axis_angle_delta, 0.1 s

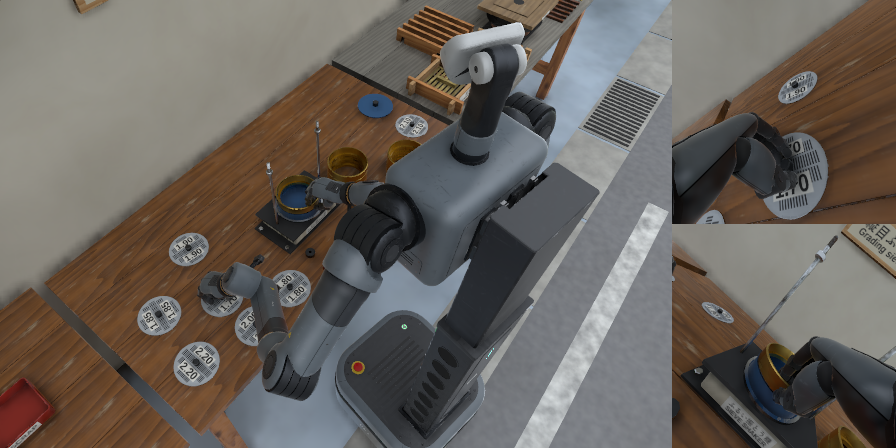R 462 35 106, 38 11 -92, 86 33 40, 1, tips 18 37 123, 24 56 125, 6 54 125, -14 59 121. L 439 394 19, 0 -1 -100, -91 -42 0, 20, tips 17 -28 124, 25 -64 125, 6 -64 124, -14 -64 121. Base. Camera -253 583 1274, 43 -38 -82, -66 -75 0

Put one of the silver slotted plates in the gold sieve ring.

right position: 0.0 0.0 -0.1; rotation: -0.05 -0.55 -0.83 0.1; gripper: 0.4; thumb: 0.0 -0.2 0.0; index: 0.0 0.2 0.0; middle: 0.0 0.2 0.0; ring: 0.0 0.2 0.0
left position: 0.0 0.0 -0.1; rotation: 0.85 0.52 0.13 0.1; gripper: 1.0; thumb: 0.0 -0.6 0.0; index: 0.0 0.5 0.0; middle: 0.0 0.5 0.0; ring: 0.0 0.5 0.0
base: 0.0 0.0 0.0
